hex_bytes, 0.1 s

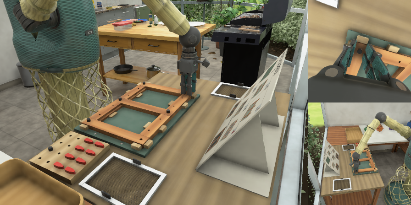R 130 444 926, -1 100 0, -52 0 -85, 28. Base. Camera 493, -3 48 88, 100 5 0

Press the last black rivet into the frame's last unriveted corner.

7F780C78A800800800BF7800800800
